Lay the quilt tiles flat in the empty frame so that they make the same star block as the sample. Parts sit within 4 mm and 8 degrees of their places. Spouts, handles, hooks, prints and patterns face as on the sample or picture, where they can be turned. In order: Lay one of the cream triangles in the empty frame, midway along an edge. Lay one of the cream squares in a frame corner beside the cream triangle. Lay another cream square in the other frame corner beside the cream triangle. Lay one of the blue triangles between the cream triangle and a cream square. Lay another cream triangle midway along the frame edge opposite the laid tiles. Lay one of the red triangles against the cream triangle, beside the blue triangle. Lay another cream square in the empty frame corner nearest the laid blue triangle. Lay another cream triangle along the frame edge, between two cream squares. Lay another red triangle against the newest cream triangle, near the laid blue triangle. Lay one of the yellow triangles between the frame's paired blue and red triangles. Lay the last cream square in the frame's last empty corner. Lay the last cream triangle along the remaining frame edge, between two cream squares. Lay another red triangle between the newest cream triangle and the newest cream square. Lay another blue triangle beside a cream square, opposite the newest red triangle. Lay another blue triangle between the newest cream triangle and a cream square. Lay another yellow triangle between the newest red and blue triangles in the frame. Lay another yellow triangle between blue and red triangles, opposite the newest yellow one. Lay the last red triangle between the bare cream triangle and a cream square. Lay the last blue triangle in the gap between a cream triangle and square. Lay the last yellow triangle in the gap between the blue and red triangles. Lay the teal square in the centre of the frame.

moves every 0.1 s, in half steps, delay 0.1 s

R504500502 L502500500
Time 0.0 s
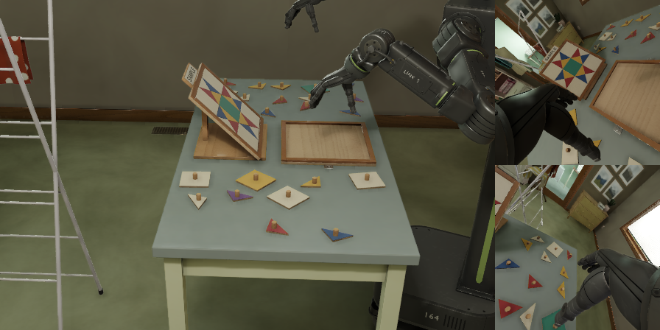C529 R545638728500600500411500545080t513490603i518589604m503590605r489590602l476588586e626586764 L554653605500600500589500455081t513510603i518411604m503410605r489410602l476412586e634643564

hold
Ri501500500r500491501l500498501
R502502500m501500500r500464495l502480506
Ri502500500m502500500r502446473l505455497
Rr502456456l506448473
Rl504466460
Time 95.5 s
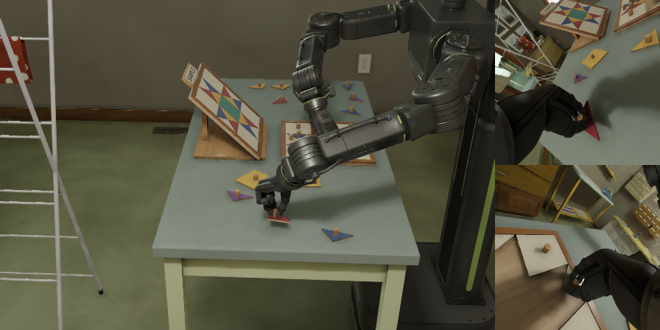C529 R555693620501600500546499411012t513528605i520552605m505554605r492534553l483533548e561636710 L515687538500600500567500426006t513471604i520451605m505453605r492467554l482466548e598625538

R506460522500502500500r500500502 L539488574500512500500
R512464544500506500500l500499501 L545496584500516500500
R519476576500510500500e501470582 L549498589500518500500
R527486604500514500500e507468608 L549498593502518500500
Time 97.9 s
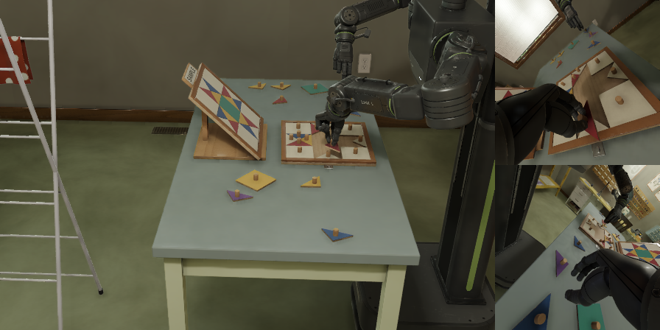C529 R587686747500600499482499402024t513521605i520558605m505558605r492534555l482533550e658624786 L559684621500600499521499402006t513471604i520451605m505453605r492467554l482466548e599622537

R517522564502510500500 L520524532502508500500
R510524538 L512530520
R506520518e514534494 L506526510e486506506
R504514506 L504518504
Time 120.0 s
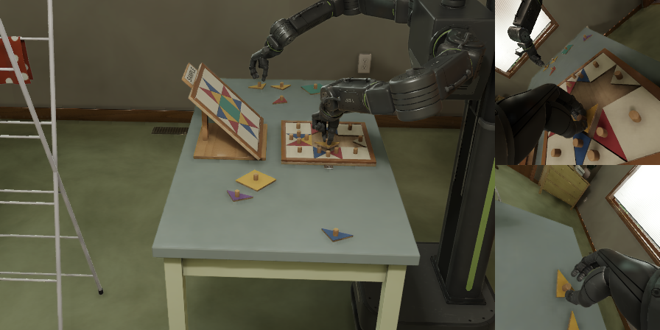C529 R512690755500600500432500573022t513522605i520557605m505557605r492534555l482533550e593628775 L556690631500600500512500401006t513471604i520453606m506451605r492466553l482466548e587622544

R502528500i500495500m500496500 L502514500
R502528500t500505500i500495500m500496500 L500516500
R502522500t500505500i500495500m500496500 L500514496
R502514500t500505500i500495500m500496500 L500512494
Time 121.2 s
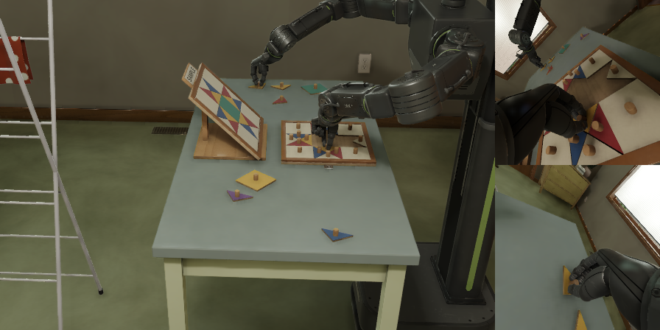C529 R512695755500600500432500573006t512531605i520548605m505551605r492534553l482533548e592630775 L556693629500600500510500401006t513471604i520453606m505451605r492466553l482466548e587623544

R502492498 Lt499500500i500501500m500500501
R502476500 Lt500501500i500499500m500499500
R502460498500498500500 Lt500502500i500498500m500498500
R510448484500488500500 L502500500t500503500i500497500m500497500
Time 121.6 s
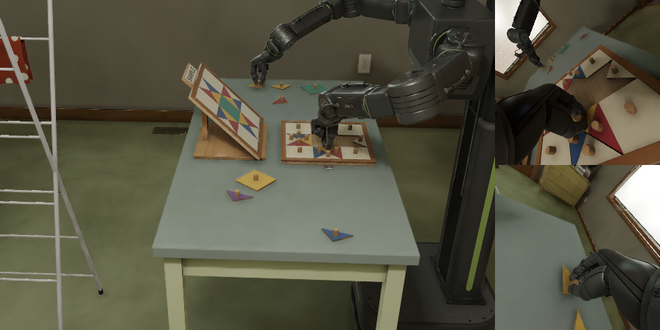C529 R512692755500600500432500573006t512531605i520548605m505551605r492534553l482533548e593629775 L556693629500600500510500401008t512472604i520452606m505450605r492466553l482466548e587623544

R518448466500474500500 L502494500t500503500i500496500m500497500
R529460440502456500500 L502480500t500507500i500490500m500493500r500500501l500500501
R541478418502440500500e522484516 L502466496t500505500
R551492397500424500500e524488516 L500460480500494500500i500494499
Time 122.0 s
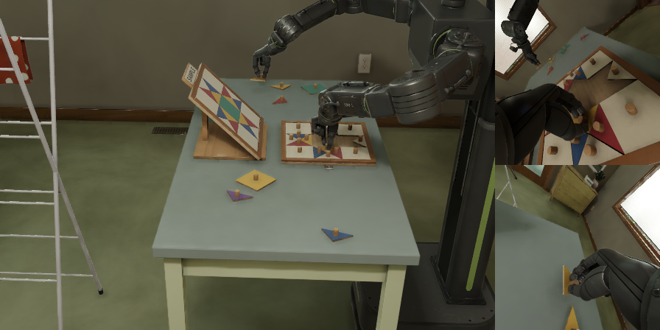C529 R516685747500600501419500559006t512531605i520548605m505551605r492534553l482533548e596626777 L556691629500600500510500401022t512478604i520444606m506444605r492466554l482466548e588623544

R559498383500414500500 L500464456500488500500r500500501l500500501
R565502373498406500500 L497476422500478500500
R567502367498402500500 L495488392500470500500
R567502367498402500500 L490496364500462500500r500501501l500501501
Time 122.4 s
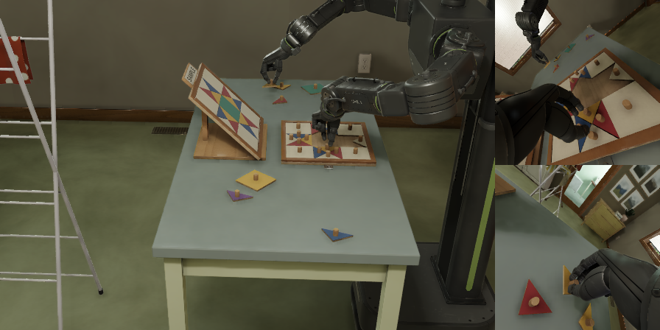C529 R525685728499600501401499514006t512531605i520548605m505551605r492534553l482533548e599626779 L555686619500600500520501402024t512479604i520442605m506442605r492466555l482466549e598622538

R567502367500402498500e488492494 L490500346498458500500
R567504367500402498500 L490502334498454500500
R565504367500400498500 L490502330498452500500
R565502367498400500500 L490502326498452500500
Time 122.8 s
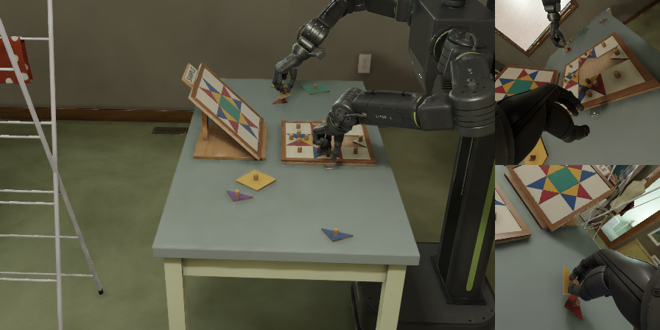C529 R533685710500600501405500468006t512531605i520548605m505551605r492534553l482533548e598625779 L553686598500600501539501408024t512479604i520442605m506442605r492467556l482467550e614624532

R565502367498400500500 L490502326498452500500e602522497
R565502367498400500500 L490502326498452500500
R565502367498402498500e427480439 L490502326498450500500e552516503
R565502369498402498500 L490502326498450500500e552512503
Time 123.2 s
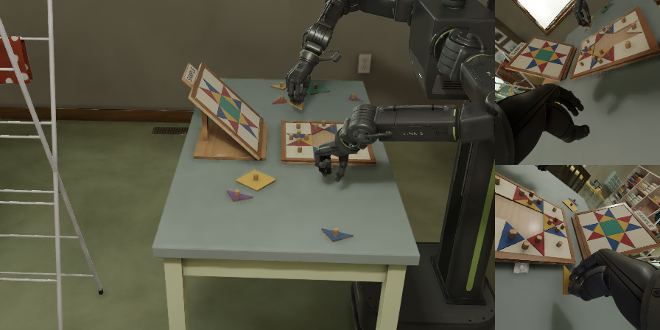C529 R544685686499600501441501420006t512531605i520548605m505551605r492534553l482533548e587624771 L551686567500600501564501424024t512479604i520442605m506442605r492467556l482467550e634628530

R565504369498402498500 L490502328498452500500e536510504
R561502377498406500500 L490500338498454500500e524512504
R557504387498412500500 L492502354498458500500e512508502
R547508407498426500500 L493508380498464500500e500502500
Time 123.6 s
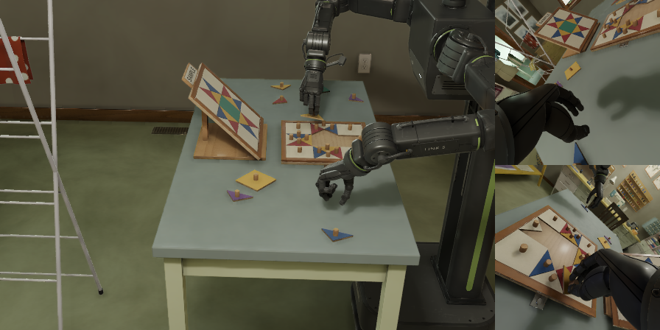C529 R553685667499600501488501401006t512531605i520548605m505551605r492534553l482533548e575622758 L549686542500600501582501442024t512479604i520442605m506442605r492467556l482467550e639630531

R537516428498442498500 L495516406498470500500
R525524454498460498500 L495520438498480500500
R518530474498476500500 L498520464498488500500
R510526488500488500500 L500518484
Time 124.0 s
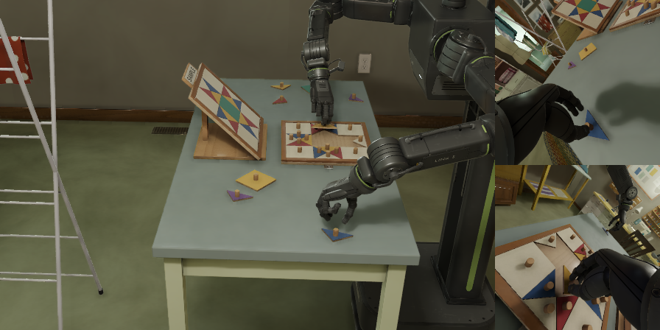C529 R558688657500600500515500401006t512531605i520548605m505551605r492534553l482533548e569626749 L548689529500600501588500453024t512479604i520442605m506442605r492467556l482467550e638630531

R504518496 L502514494
hold
hold
hold
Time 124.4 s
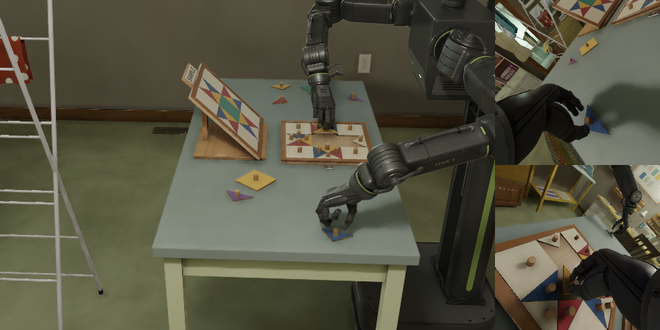C529 R558690656500600501517501401006t512531605i520548605m505551605r492534553l482533548e569627748 L548690528500600500589500454024t512479604i520442605m506442605r492467556l482467550e638630531

R502502502
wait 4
R502502504 L500500504
hold
hold
L502500502
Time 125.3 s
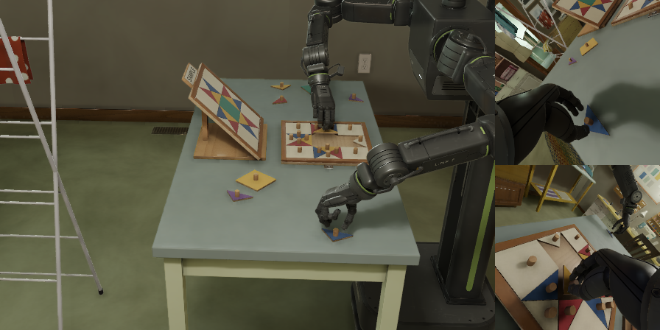C529 R558690657500600501517501401006t512531605i520548605m505551605r492534553l482533548e569627748 L548690528500600500589500454024t512479604i520442605m506442605r492467556l482467550e638630531

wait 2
R502504502500498500500
R502506504
R504512504
R502514504
R502514506
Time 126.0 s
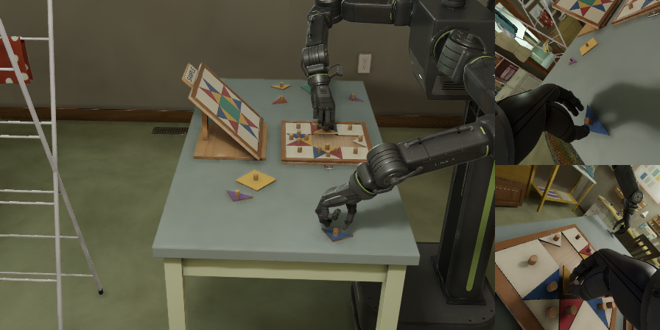C529 R558691657500600501518501402006t512531605i520548605m505551605r492534553l482533548e569628748 L548690528500600500589500454024t512479604i520442605m506442605r492467556l482467550e638630531

R500510508
R500508508
R500506508
hold
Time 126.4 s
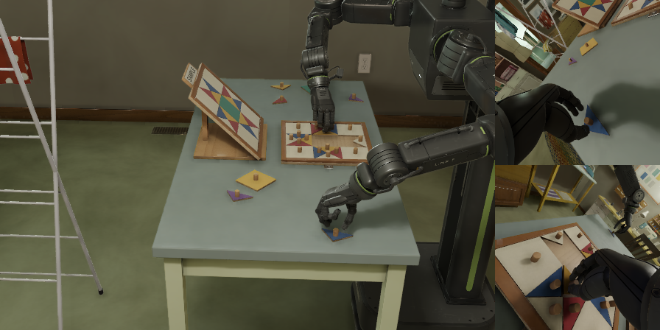C529 R558693658500600501518501402006t512531605i520548605m505551605r492534553l482533548e569629749 L548690528500600500589500454024t512479604i520442605m506442605r492467556l482467550e638630531

R502504504
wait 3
R502504502t501502499i500499500m500499500
Rt500501500
Rt500499500i500501500m500501500
Rt500498500m500501500
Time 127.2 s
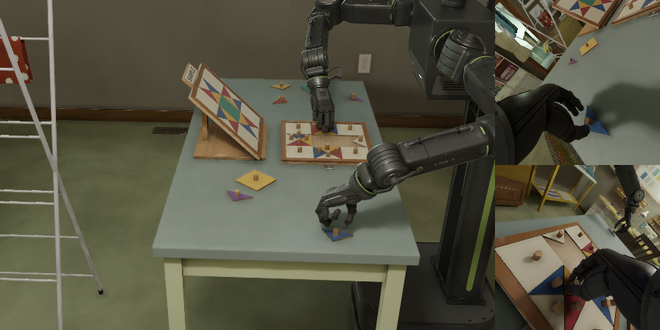C529 R558693658500600501518501402007t512530605i520549605m505551605r492534553l482533548e570629749 L548690528500600500589500454024t512479604i520442605m506442605r492467556l482467550e638630531

R502500502t500498500i500503500m500502500
R502494502t500497500i500503500m500503500
R502480502t500493500i500506500m500506500
R500466504t500492500i500507500m500507500r500500501l500500501
R494460520498498500500m500504500r500500502
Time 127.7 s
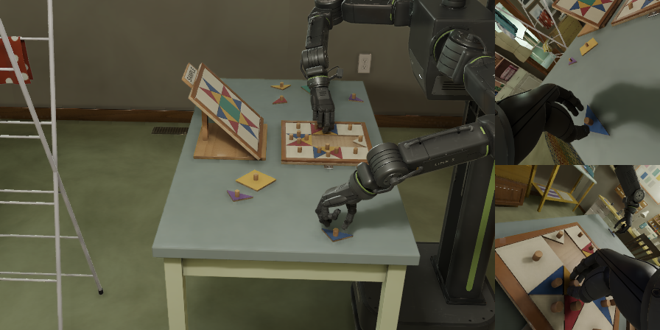C529 R558692658500600501518501402016t512525605i520553605m505556605r492534553l482533548e570628750 L548690528500600500589500454024t512479604i520442605m506442605r492467556l482467550e638630531

R484462540m500501500
R473474570500496500500l500500501e531490550
R459486594500496500500e539496558
R449496619500496500500e551502569
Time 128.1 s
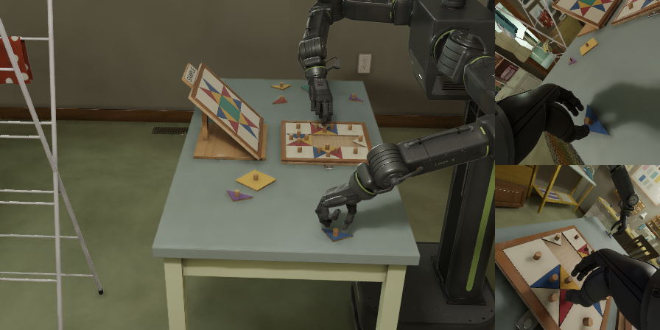C529 R556686663500600500518500402024t512521605i520557605m505558605r492534555l482533549e572627754 L548690528500600500589500454024t512479604i520442605m506442605r492467556l482467550e638629531

R442502637500496500500e555508567
R438502647500494500500e555510561
R436502651500494500500e551506553 Le498502500
R436502653500494500500e544506544
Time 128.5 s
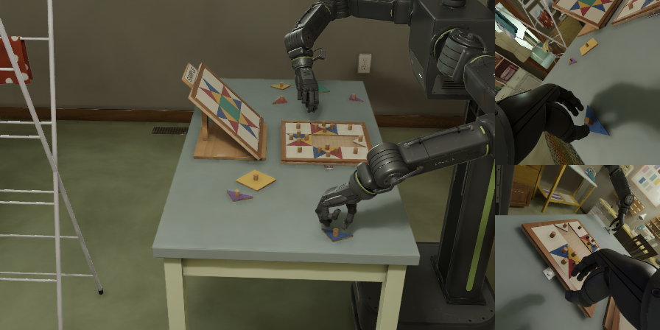C529 R546686686500600500521500402024t512521605i520558605m505558605r492534555l482533550e583628767 L548690528500600500589500454024t512479604i520442605m506442605r492467556l482467550e638629531

R436502651500494500500e536504534
R440502643500494500500e524502522
R445502631e516502514
R455510609500496500500e508504506
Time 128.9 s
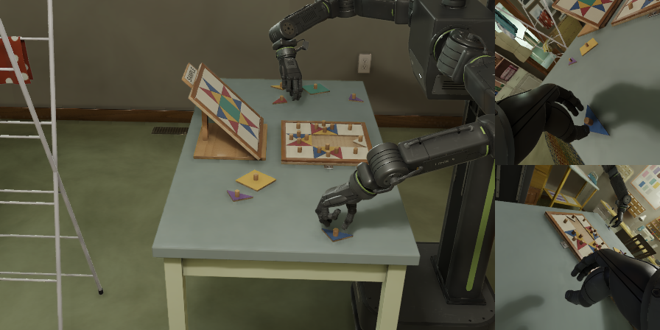C529 R536686709500600499524499403024t512521605i520558605m505558605r492534555l482533550e588629771 L548690528500600500589500454024t512479604i520442605m506442605r492467556l482467550e638630531

R465518582e498504498
R477522556e498510496
R486524532502498502500e494508494
R494520516
